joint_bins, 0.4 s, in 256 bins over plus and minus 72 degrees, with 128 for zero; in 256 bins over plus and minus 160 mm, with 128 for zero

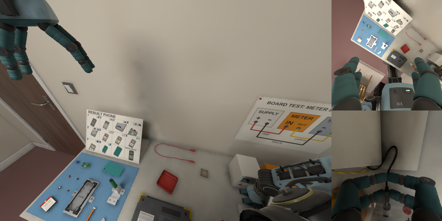R joints 11 104 -83 118 51 -32 -14, 138 -491 849, -11 -12 -99, 54 82 -16, 0, tips 19 -5 108, 19 6 108, -19 11 107, -19 -10 107. L joints 146 8 -123 45 -36 115 -57, 472 120 1464, 0 0 -100, 0 -100 0, 112, tips 19 66 131, 19 -66 131, -19 -66 131, -19 66 131. Torso joints 829. Base. Camera 134 -31 1542, 75 -27 -61, -34 -94 0

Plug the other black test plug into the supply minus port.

128 126 130 125 132 127 124 0 128 128 128 128 128 128 128 128 128 128 128 128 128 128 128 128 128 128 128 255 128 128 128 128 128 128 128 128 128 128 128 128 128 128 128 128
